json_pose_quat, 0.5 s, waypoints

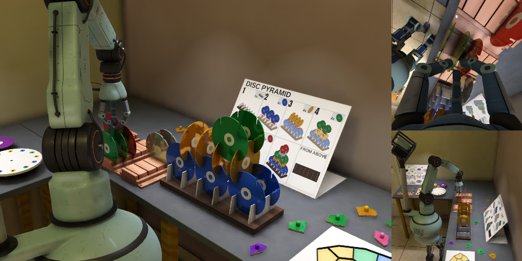R 334 -234 144, -2 1 -100, 24 -97 -1, 18, tips 0 -17 146, 15 8 147, -15 8 147. Base. Camera -989 232 687, 79 -47 -38, -51 -86 1
{"arm": {"position": [0.334, -0.234, 0.144], "rotation": [0.006, -0.993, -0.120, 0.010], "gripper": 0.018, "thumb": [0.000, -0.017, 0.146], "index": [0.015, 0.008, 0.147], "middle": [-0.015, 0.008, 0.147]}, "base": [0.000, 0.000, 0.000]}

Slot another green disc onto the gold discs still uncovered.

{"arm": {"position": [0.333, -0.234, 0.118], "rotation": [0.006, -0.993, -0.120, 0.009], "gripper": 0.001, "thumb": [0.000, -0.009, 0.146], "index": [0.008, 0.004, 0.147], "middle": [-0.006, 0.003, 0.147]}}
